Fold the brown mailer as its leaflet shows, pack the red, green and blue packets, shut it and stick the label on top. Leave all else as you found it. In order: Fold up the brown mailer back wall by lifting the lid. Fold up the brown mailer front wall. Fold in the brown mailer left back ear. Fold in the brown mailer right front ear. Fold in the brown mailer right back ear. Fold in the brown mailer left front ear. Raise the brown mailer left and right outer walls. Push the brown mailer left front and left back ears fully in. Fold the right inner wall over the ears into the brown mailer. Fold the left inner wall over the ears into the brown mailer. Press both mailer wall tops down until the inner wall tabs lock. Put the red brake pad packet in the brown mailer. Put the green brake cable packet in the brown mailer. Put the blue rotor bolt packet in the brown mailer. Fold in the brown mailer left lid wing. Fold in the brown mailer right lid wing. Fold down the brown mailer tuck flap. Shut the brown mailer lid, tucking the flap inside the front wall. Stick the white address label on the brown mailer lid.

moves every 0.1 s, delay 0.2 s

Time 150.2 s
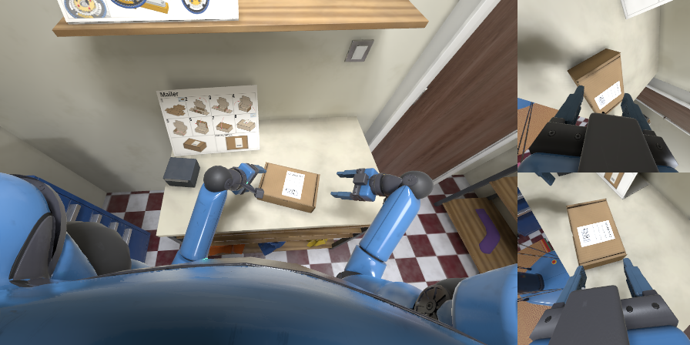C560 R571663329444574537538483591070e565654246 L499666338545578543556438555070e448654244 E508560

hold
hold
hold
hold
hold
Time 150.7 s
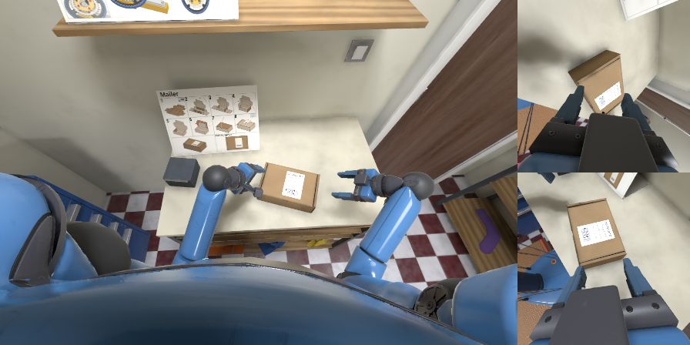C561 R571664329444574537539484591070e565654246 L499667338544579543556438555070e448654243 E508560

hold
hold
hold
hold
hold
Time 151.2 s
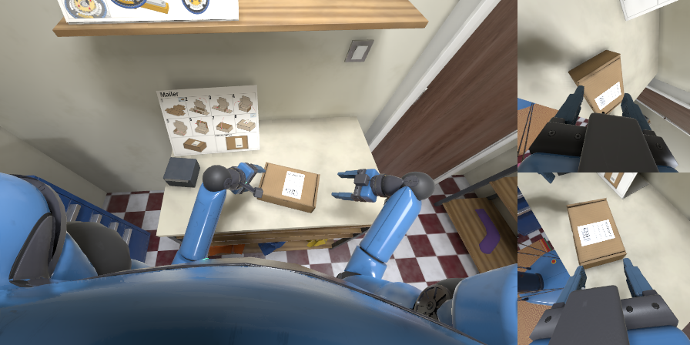C561 R571664329444574537539484591070e565654246 L499667338544579543556438555070e448654244 E508560

hold
hold
hold
hold
hold
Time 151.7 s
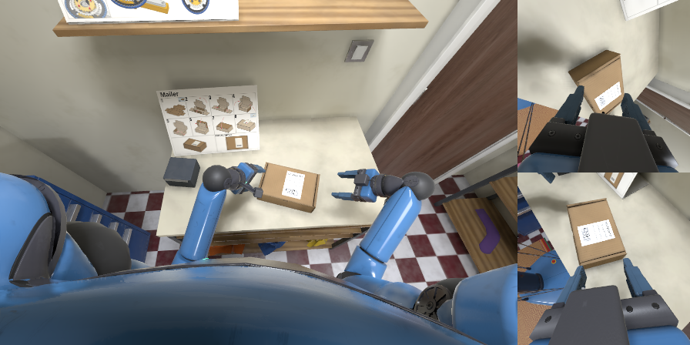C560 R571664329444574537539484591070e565654246 L499667338544579543556438555070e448654244 E508560

done
